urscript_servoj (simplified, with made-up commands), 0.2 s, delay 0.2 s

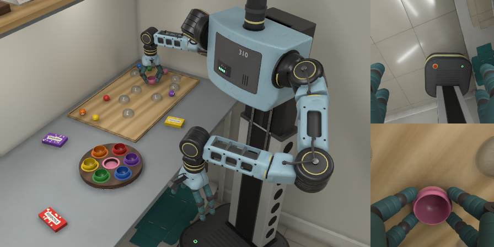R joints -48 20 72 86 51 -87 -39, -6 -642 37, 0 0 -100, 89 -46 0, 34, tips 19 -25 130, 19 25 130, -19 25 131, -19 -25 131. L joints 56 45 -72 113 -114 93 -27, 410 150 135, 0 0 -100, 0 -100 0, 112, tips 19 66 131, 19 -66 131, -19 -66 131, -19 66 131. Torso joints 776. Base. Camera 986 787 1051, -52 -61 -59, -77 64 2
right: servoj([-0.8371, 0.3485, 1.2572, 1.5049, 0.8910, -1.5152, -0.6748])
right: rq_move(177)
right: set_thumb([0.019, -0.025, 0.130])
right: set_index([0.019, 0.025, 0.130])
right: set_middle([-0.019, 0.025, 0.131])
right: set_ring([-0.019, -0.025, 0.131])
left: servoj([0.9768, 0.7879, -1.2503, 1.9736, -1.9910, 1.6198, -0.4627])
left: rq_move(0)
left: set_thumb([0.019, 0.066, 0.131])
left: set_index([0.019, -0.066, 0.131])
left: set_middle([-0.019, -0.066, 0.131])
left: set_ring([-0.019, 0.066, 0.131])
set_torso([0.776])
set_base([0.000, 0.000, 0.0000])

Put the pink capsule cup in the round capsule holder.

right: servoj([-0.8499, 0.3479, 1.2737, 1.5330, 0.9010, -1.5401, -0.6642])
right: rq_move(214)
right: set_thumb([0.019, -0.020, 0.130])
right: set_index([0.019, 0.018, 0.129])
right: set_middle([-0.019, 0.018, 0.129])
right: set_ring([-0.019, -0.018, 0.129])
set_base([0.000, 0.000, 0.0001])
